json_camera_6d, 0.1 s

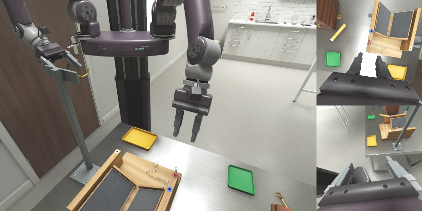R -370 -147 675, 71 69 13, -33 50 -80, 94. L 76 81 462, -16 95 26, -91 -24 33, 40. Base. Camera 1377, 1 -83 -56
{"right": {"position": [-0.370, -0.147, 0.675], "rotation": [0.620, -0.526, -0.582, -0.331, 0.497, -0.802], "gripper": 0.094}, "left": {"position": [0.076, 0.081, 0.462], "rotation": [-0.380, 0.181, -0.907, -0.911, -0.243, 0.333], "gripper": 0.040}, "base": [0.000, 0.000, 0.000]}

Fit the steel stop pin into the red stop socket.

{"done": true}
